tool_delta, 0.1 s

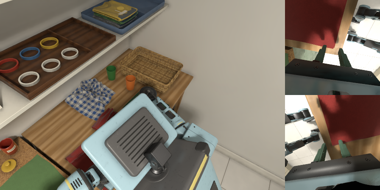R -29 1019 422, -3 100 2, -82 -3 57, 40. L -109 1021 308, -2 100 1, 82 3 -57, 40. Base. Camera 1867, 5 74 67, 100 -7 0

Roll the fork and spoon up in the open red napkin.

R500501502 L500499502 B500500500
